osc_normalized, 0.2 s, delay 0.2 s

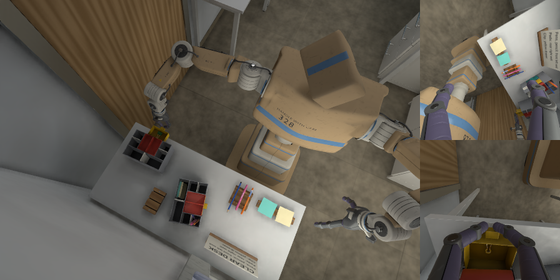R 278 -622 67, 14 1 -99, -5 100 0, 7, tips 0 -11 146, 0 13 146. L 369 211 384, -9 -27 -96, 90 -43 3, 126, tips 0 75 146, 0 -74 147. Base. Camera 592 -175 1316, -27 -14 -95, -45 89 0

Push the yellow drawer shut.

[0.158, 0.009, 0.000, 0.000, 0.000, 0.000, 1.00, 0.000, 0.010, 0.001, 0.000, -0.006, 0.000, 0.003, 0.001, -0.001, 0.000, 0.000, 0.000, -1.00, 0.000, 0.000, 0.000, 0.000, 0.000, 0.000, 0.000, 0.000, 0.000]
